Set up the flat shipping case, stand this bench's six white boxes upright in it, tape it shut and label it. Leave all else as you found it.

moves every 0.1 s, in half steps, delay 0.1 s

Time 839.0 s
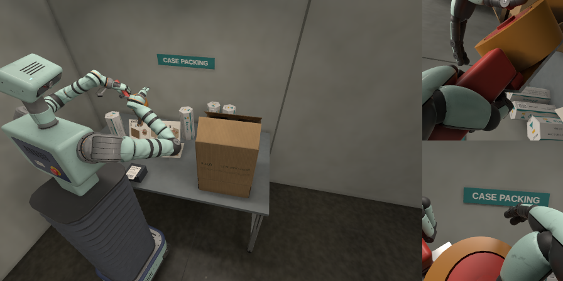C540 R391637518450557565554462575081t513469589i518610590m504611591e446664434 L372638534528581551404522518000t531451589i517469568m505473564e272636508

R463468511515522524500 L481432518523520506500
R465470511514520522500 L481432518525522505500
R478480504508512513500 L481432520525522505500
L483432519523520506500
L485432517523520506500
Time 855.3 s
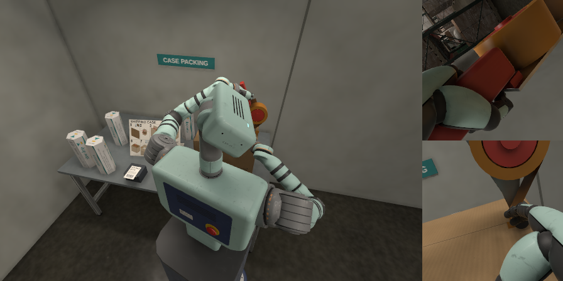C540 R541668455429544555560496580081t513469589i518610590m503610591e600676355 L549622493550532580418490556000t531451588i517470567m505474563e446641457

R509498496 L425512514502502487500
R511498496 L428514515502500487500
R513498495 L430514517504500489500t497485489
R513498495 L432514517504500491500
R514498497 L432514515504500491500
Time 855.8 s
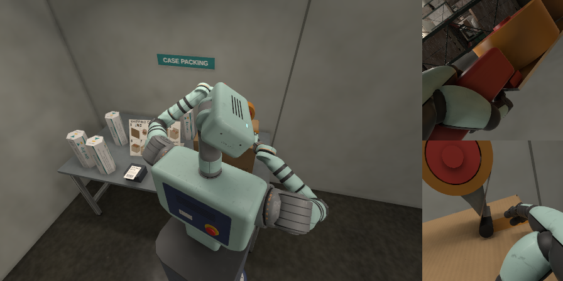C540 R544668454429544555560496580081t513469589i518610590m503610591e602675353 L529624497555523580418503556000t531450588i517470567m505474563e427648451

R515498514 L432514515505500493500
R516498534 L430512515504500497500
R518500564e500470543 L430510517504500499500
R519500592 L430508517504500499500t498486489
R521500604 L430508517
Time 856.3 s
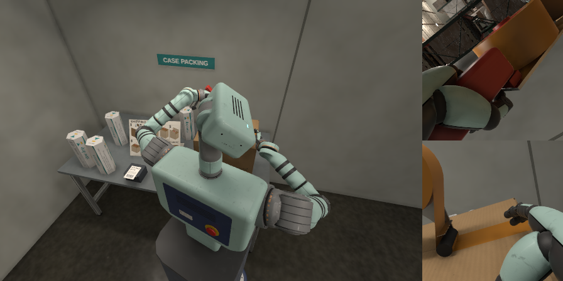C540 R549669464429544555560496580081t513469589i518610590m503610591e602669362 L510626501558518580418511557000t531450588i517470567m505474563e414653442

R520502596 L434506514503500504500m499488479
R513516557 L443504511
R508528519 L449502510i500493475
R504522499 L445502508
R501510496 L439502509t497486490
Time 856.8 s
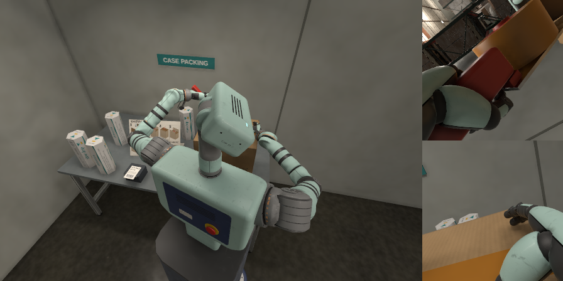C540 R552674481429544555560496580081t513469589i518610590m503610591e598665370 L493627505559517579419514557000t532450588i517470567m505474563e407655436

Rm499500500 L431502513
R500500500500500500500m498500500 L426502516
R500500500 L426502516
L428502515
Rm497500500 L428502515
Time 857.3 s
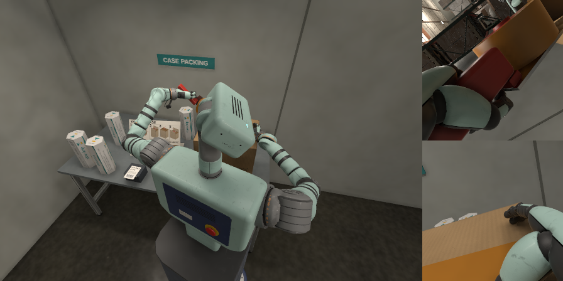C540 R552674481429544555560495580081t513468589i518610590m505611591e597665370 L474627508559517579419513557000t531450588i516470567m504474563e402656431

L428502515
L437504514502498502500e488494490
Rm496499500 L449506511502498498500e492500491
L455508508501500492500e501512492
L456506506499500486500e511524496
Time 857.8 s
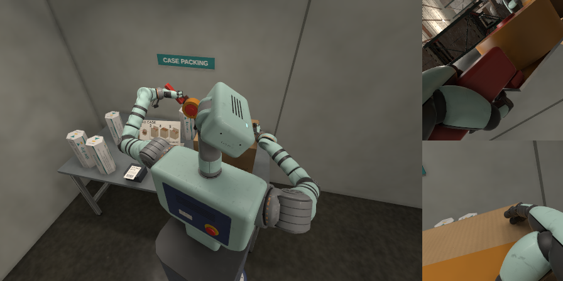C540 R552674481429544555560495580081t513468589i518610590m505611590e597665370 L456629512559515579419515557000t531451588i516471567m504474563e400656429

Rm496499501 L458508504497498482500e520534498
L460508503496498478500e524536500
Rt499501500m495499501 L458510504496500478500e527530503
R506496499 L458512504494500479500i501493475m500488479e529528505
R523482506 L464520505493500475500e533530504
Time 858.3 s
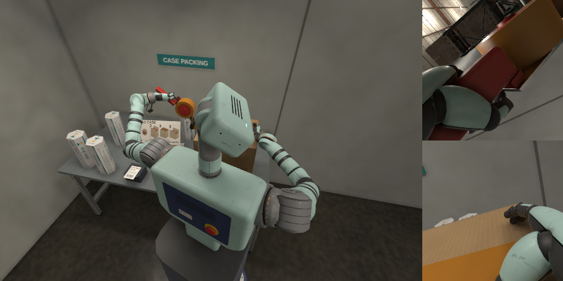C540 R552674482429544555559495580081t513469588i518610590m504611591e598665370 L444632514561507579423531556000t531451588i516471566m504474563e406665429

R547472514 L470526504493500473500t497486491e537532503
R573478521m501500500 L478526502493498475500e538530505
R588492524m503500500 L486524501496500478500e536524506
R587498520 L487522498496500480500e532520506
R574498517500498500500e521408525 L487518498495500483500e530516507
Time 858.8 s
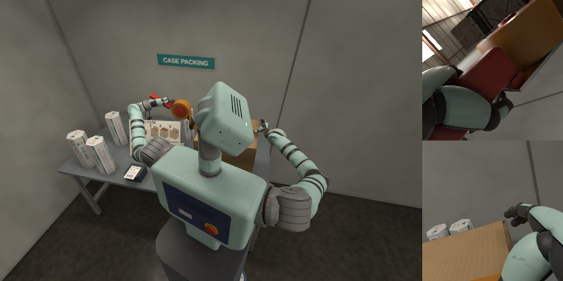C540 R569671488429544555559495580081t512469589i518610590m502610591e605650373 L437640516561497579432548555000t531451588i516471566m504474563e415672430

R560508515498498500500m501501500e505382540 L486520499494500481500e530514507
R549522511500504500500e481394548 L482532501493500475500e534514506
R536532508e468446538 L480540502493498473500m501488479e534514508
R508540501 L482538501493498473500e532510510
R491538496 L488528500494500477500e527506511
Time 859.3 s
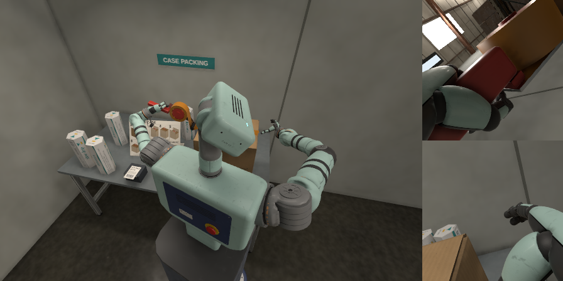C540 R582677492429543556560495580081t512469589i518610590m503611591e602631382 L432650517559488580443564552000t531451588i516471566m505474563e423676431

R485520497 L497512496e518502511
R483504497 L501500494497500494500
Lt497486492i502492475
hold
Lm500488480
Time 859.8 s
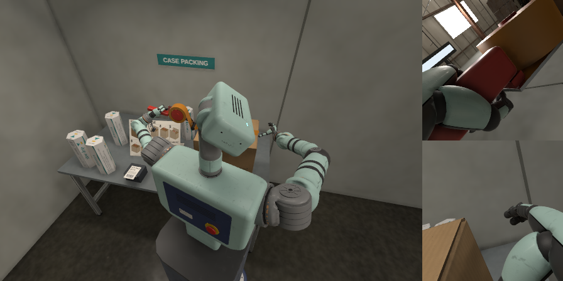C540 R580681492429544555560496580081t512469589i518610590m503611591e601635382 L430653517559485580449569551000t531451588i517471566m505474563e426676432

Li501492475
L502494498
L502494498499500496500
R499496492 Lm499488479
hold
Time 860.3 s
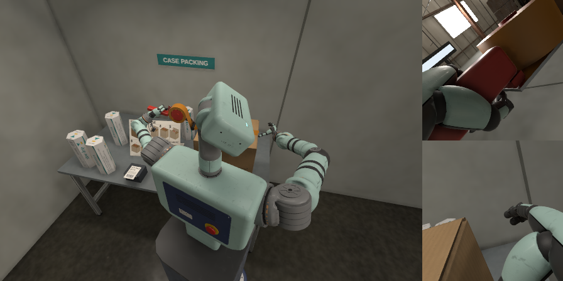C540 R579682493429544555560496580081t512469589i518610590m503611591e602635382 L430653518559484580449569551000t531452589i517471566m505473563e426676433

R501496492
hold
hold
L509508494501500492500e518502507
L515520495501500486500i501492475e532506508
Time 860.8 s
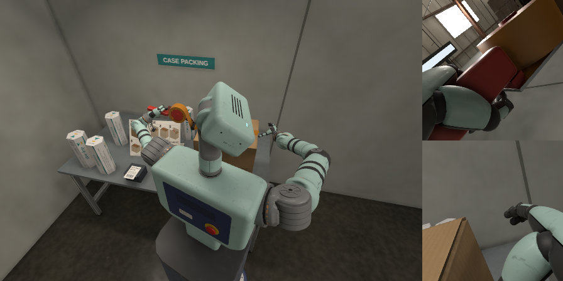C540 R579682492429544555560496580081t512469589i518610590m503611591e602635382 L430653517558484580450570551000t531452589i516471566m504474563e427676433

L520522496501500486500e532506508
L519518494500500488500m500488480e530508507
R499496494 L519508492e527508503
L519498492e523506502
Le513502502
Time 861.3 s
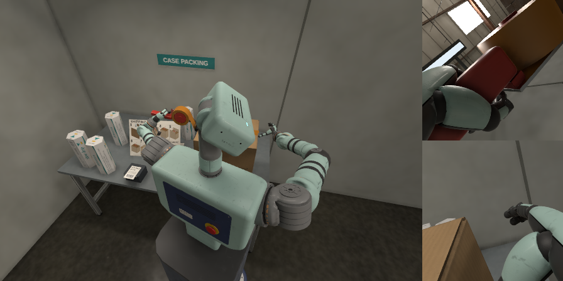C540 R579682492429544555560496580081t512469589i518610590m503611591e602636382 L435659517557478579456573552000t531452589i516471566m504473563e435679433

Rt502499500 Lt497485490
Lm501489479
hold
L503496495
L503510495
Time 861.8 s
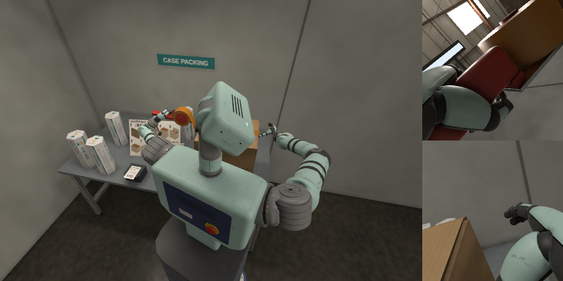C540 R579682492429544555560496580081t512469589i518610590m503611591e602635382 L436659517557478579456573552000t531451589i516471566m505473563e435679433

L503524495
L505528495
L506528497
L506530497
L505528495e504492511
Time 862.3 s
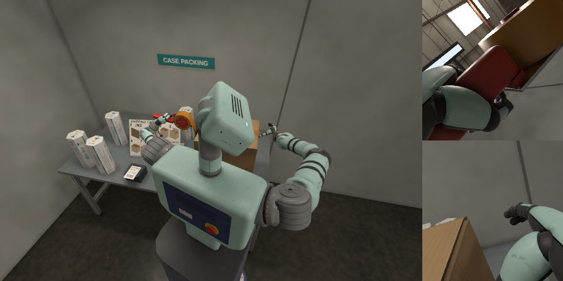C540 R579682492429544555559496580081t512469589i518610590m503611591e602635382 L437667517557478579456573553000t530452589i516472566m505473564e433678434

Rt502499500 L505528495e502492512
L502524498500498500500t497486491i500492475m500489479e490488510
L478494502502498510500e470474516
L454460506504498520500e459462518
L464438503503498526500i501492475e474480511
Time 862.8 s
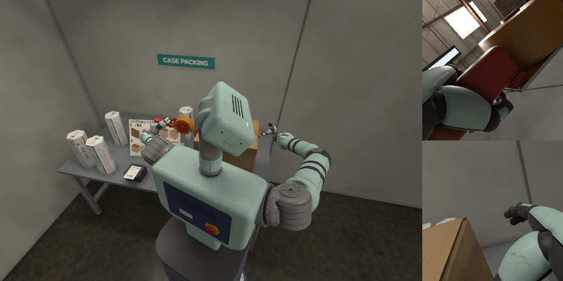C540 R579682492429544555559496580081t513468589i518610590m503611591e602635382 L434671517558480579451568554000t530452588i516472566m505473563e428672437

Rt501500500 L486426499503500528500e494496501
L497422496505500528500
L501422496505500526500
Rt500500499 L501422496505500526500t498486492
L499422494505500528500
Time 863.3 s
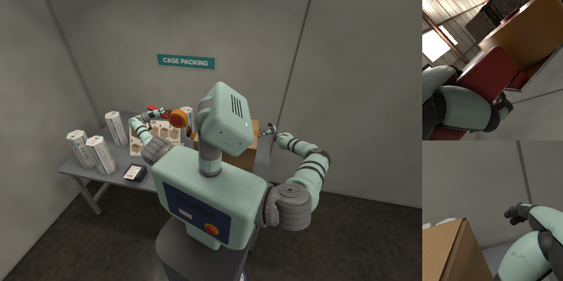C540 R579682492429544555560496580081t514468589i518610590m503611591e602636382 L430653518562493578434549557000t530452588i516472566m505473563e425669438

Rt499500500 L497422494505500528500i502492475
L497426494506500523500
L499452494505500513500
hold
Li501492475
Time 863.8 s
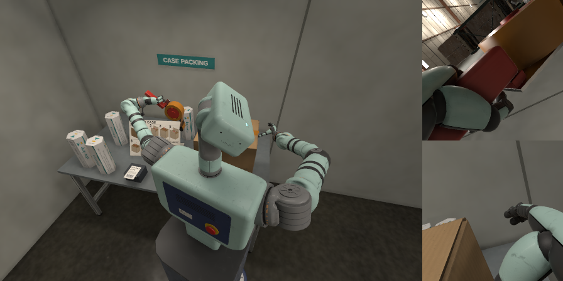C540 R579682492429544555560496580081t513468589i518610590m503611591e602636382 L429638518562502578425531559000t531452589i517472566m505473564e421663440

hold
hold
L501494496
R499492494 L501488496
R501474494 L501454496
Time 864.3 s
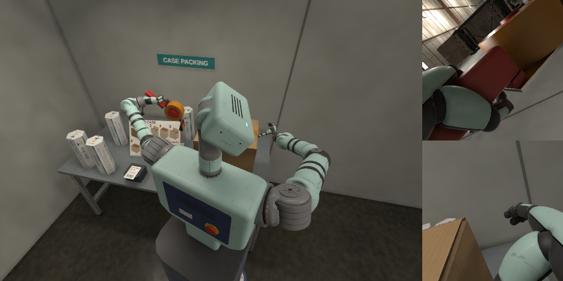C540 R579681492429544555560496580081t512468589i518610590m503611591e602636382 L430637518562502578425531559000t531452589i516472566m505473564e421663441

R497454493 L503418493
R490446492e518524478 L507406493t498486491
R490450488e515540473 L513412492
R481464483e506546479 L540442486498500502500m500489478
R466478480e499548484 L568472481501500504500e540520509
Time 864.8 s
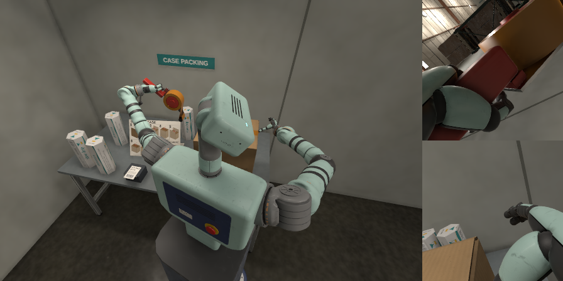C540 R576670491429544555560496580081t512468589i518610590m503611591e606642376 L434618517562503578425530558000t531452589i516472566m505473563e421656444

R457490477e493550485 L583492478501500504500e554536504
R453496476e488548488 L591498477501500504500e555538500
R451496477e484544491 L593498477501500506500e555534498
R451496475 L593500477501502506500e555528498
R451498475 L593500475501502506500e557526498
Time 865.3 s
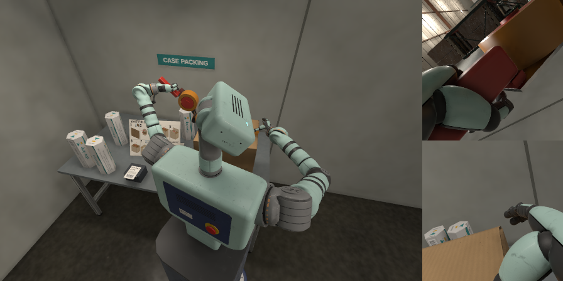C540 R564669486430544555560496580081t512468589i518610590m503611591e603655372 L458618512561506579422524558000t531452589i516472566m505473563e435666444

R449496475 L593500475501502506500e557522498
R449498475 L591500477501502506500e558518495
R453496476 L585500478501500504500t497486492
R473496485 L554498484498500502500
R492498491500500500500 L519498490
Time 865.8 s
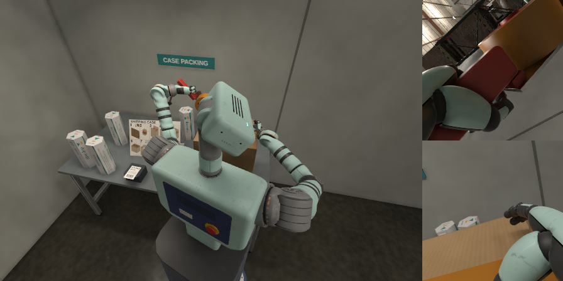C540 R552669481429544556560496580081t512468589i518610590m503611591e599663370 L480619508560508579421519558000t531452589i516472566m505473563e449671443

L501496496i500492475
hold
R500496498
Li501492475
hold
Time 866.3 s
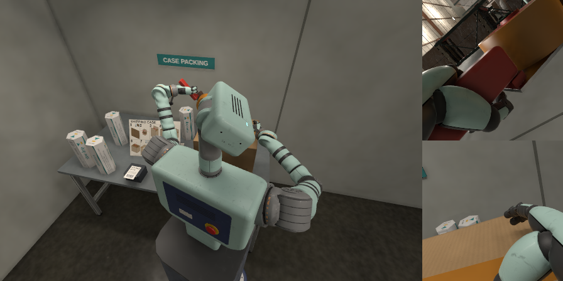C540 R552669481429544555560496580081t512468589i518610590m503611591e599663370 L480619508561508579421519559000t530452589i516472566m505473563e448671443

R503504495 L503498493
R501518496 L501506494
R502524498 L499512496
R502518498 L499516496
R499508496 L501516496
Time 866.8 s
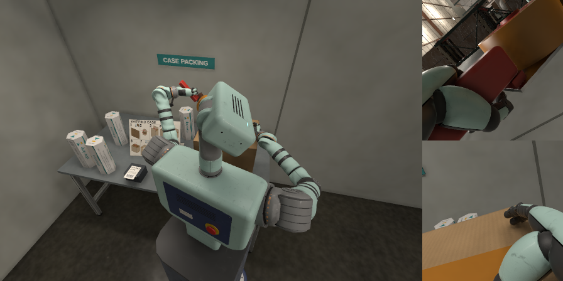C540 R552674481429544555560496580081t512468589i518610590m504611591e597665370 L480622508561508579421519559000t530452589i516472566m505473563e449673441

L501514496
Rt498501500m498499500 L501516496
L501516496t498486492i502492475
Rt499501500m498498500 L496512499
Rm498498501 L486504501e498498502
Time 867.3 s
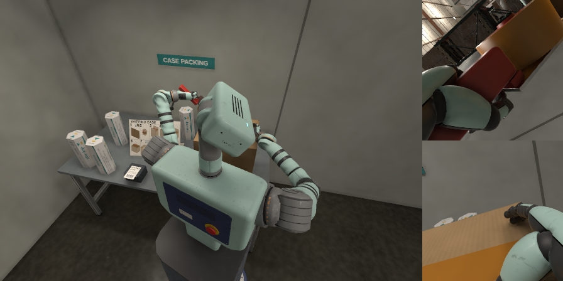C540 R552674481429544556560495580081t512469589i518610590m505612590e597665370 L479627507561508579421520559000t531451589i517472566m505474563e449676439

Rm497498501 L480498502i501492475
Rt500500501 L476494502t498487492
Rt500500501m497498501 L472492503
Rt500500501 L466494504
Rt500500499m497498501 L456494506
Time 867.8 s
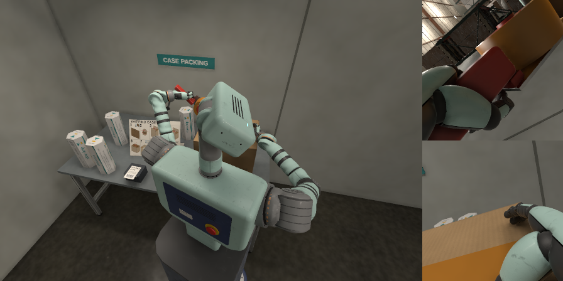C540 R552674481430544556560495580081t513469589i518610590m504611590e597665370 L472627509561508579422520559000t532451589i517472566m505474563e444674440

L445494508
Rm496498501 L441496509500500498500i500492475m499488479
L447498508499500494500t497487491e476488504
Rm496498502 L454500506498500490500
L458504506497500486500t497486491
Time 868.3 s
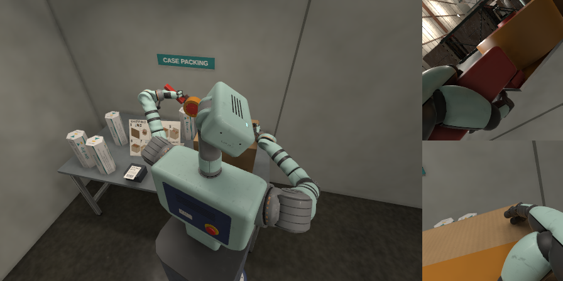C540 R552674481430544556560495580081t513469588i518610590m504611590e597665370 L457627512562506578423524559000t532451588i516472566m504474563e435671441

Rt500500501m496497502 L458506504496500480500t497486492
L458510504494498479500
L458510504494498479500t497486492m500488479
L458510504496500478500i501492475
R513490502 L460516503494500479500t497486491
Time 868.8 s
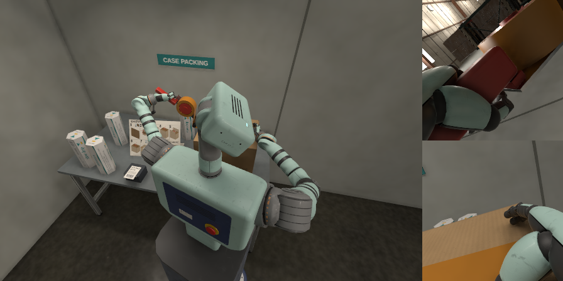C540 R552674481430544556560495580081t513469589i518610590m504611591e597665370 L445631514562497578429540558000t531452589i516472566m504474563e432671439

R534474510 L466524504493498475500
R560472517 L474526503493498475500
R581486521m502501500 L480524502494500477500
R596496525m503502499 L484522499494500479500m501488479
R598500524e531404523 L486524499494500479500
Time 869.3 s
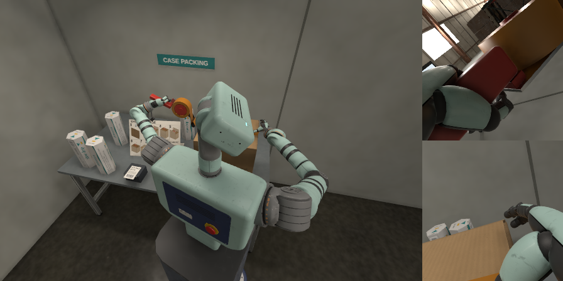C540 R569671487429544555560496580081t513469589i518610590m502609592e605652372 L437639516561488579439557556000t531452589i516472566m504474563e432674437

R581510520500500500500e516398532 L482528499494500477500
R551526513e491410540 L478536500493500473500t497486492
R525534505e478442537 L478540502493498471500i502492475
R506540499e476490525 L482538501493498473500
R491534498e481520510 L487526498494500479500m500488479
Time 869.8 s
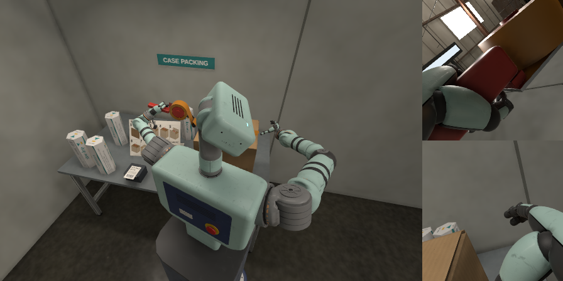C540 R581679491429544555560495580081t513469589i518610590m503610591e604635380 L431650518557478579454572552000t531452589i517472566m505474563e433676436

R483516497500502500500e489528504 L495510497i501492475
R485502497e494520499 L501498496499500496500
Re496510499
Lt497486491
hold
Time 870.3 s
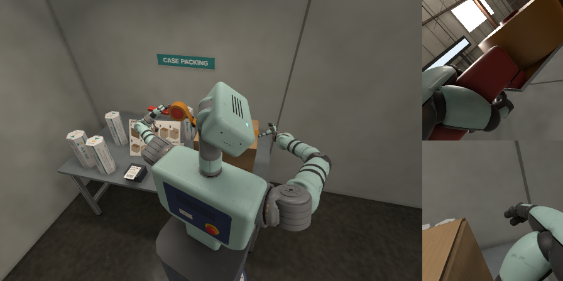C540 R579681492429544556560496580081t513469589i518610590m503610591e603639380 L431651518556476579458574552000t531452589i516472566m505474563e433676436

hold
hold
hold
R497496494t500500499
hold
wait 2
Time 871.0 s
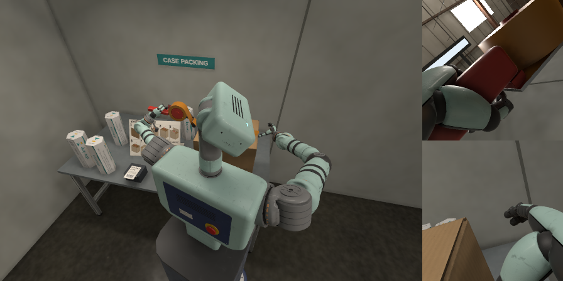C540 R579681492429544556560496580081t512469588i518610590m503610591e603639380 L430651518556476579458574552000t531452589i516472566m505474563e433676436

R499496494 L505508495
Rt501500500 L509520492500500498500
L513524492
L513522494500500498500
L515514493m499488480
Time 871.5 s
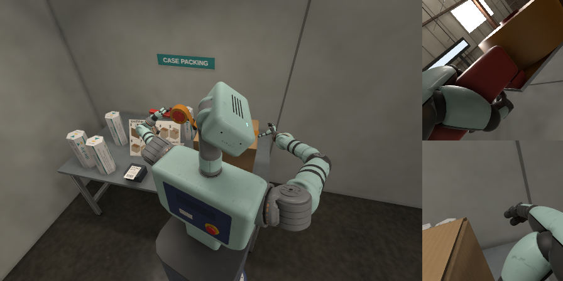C540 R579681492429544556560496580081t513469588i518610590m503610591e603640380 L433657517556476579458574553000t531452589i516472566m505474563e434678435

Rt502500501 L517504493
L517498493500500498500
L517496493i501492475
Rt501500500 L511494494m500489479
hold
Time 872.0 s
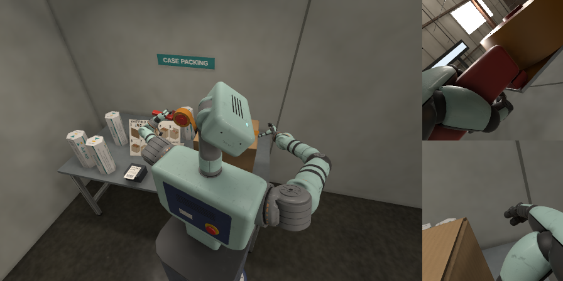C540 R579681492429544556560496580081t513469589i518610590m503610591e603640379 L436659516556475579457573553000t530452589i516472566m504473564e437679434

L503494495m501489479
Lt498486492
hold
L507494495
L511494494
L511496496
Rt502499500
